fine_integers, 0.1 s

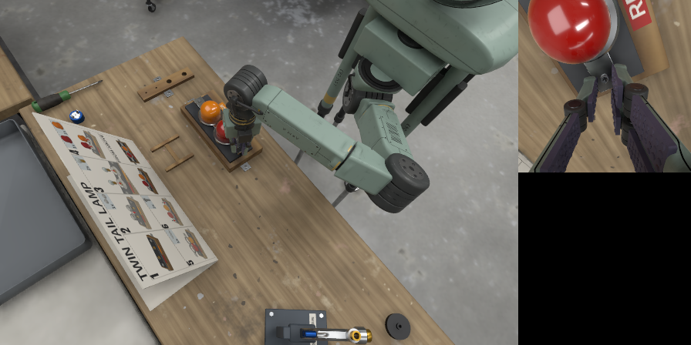R 588 -139 933, 0 0 -100, -85 53 0, 14. Camera 917 151 1714, -37 -23 -90, -71 69 11
58794,-13913,93349,15264,-27444,-23,1376

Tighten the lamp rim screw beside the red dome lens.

58452,-13792,93349,21746,-22651,-17,1379
